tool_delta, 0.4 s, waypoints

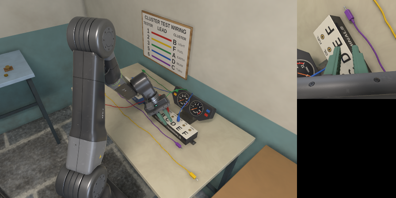R 75 665 671, 51 83 -22, -86 50 -13, 19. Base. Camera 761, -1 62 78, 100 2 0

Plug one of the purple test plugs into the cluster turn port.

R530495531481521437500 B500500500
